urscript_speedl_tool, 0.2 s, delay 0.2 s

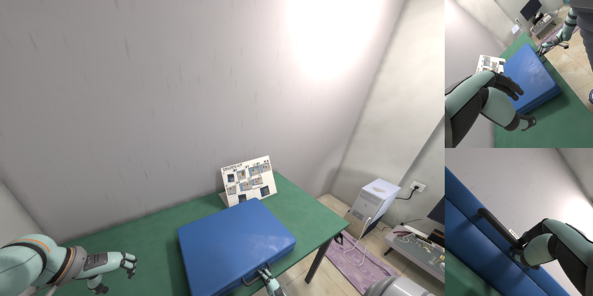R 168 770 341, -39 45 80, -20 -89 40, 0, tips 13 39 102, 17 45 106, 3 38 104. L -261 463 189, 0 100 0, -78 0 -62, 40, tips 12 -13 104, 18 -66 105, 3 -66 105. Base. Head -29 26. Camera 1611, 0 44 90, 100 0 0

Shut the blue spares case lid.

speedl(in_tool([-0.002, -0.002, 0.000, 0.00, 0.00, 0.00]), a=5) # right
rq_move(255) # right
set_thumb([0.000, 0.000, 0.000]) # right
set_index([0.000, 0.000, 0.000]) # right
set_middle([0.000, 0.000, 0.000]) # right
speedl(in_tool([0.000, 0.000, 0.000, 0.00, 0.00, 0.00]), a=5) # left
rq_move(127) # left
set_thumb([0.000, 0.000, 0.000]) # left
set_index([0.000, 0.000, 0.000]) # left
set_middle([0.000, 0.000, 0.000]) # left
set_base([0.000, 0.000, 0.00])
set_head([0.00, 0.00])
